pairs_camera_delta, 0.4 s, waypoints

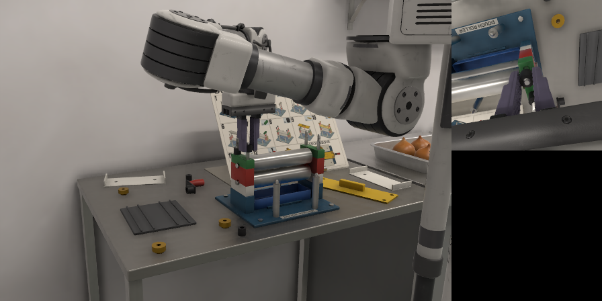R 50 -11 974, 0 97 25, -89 11 -44, 17. Base. Camera 400, 0 -97 -25

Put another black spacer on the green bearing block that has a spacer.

position x=+0 y=+3 z=+0 grip=-17 | base forward=+0 left=+0 turn_left=+0.0
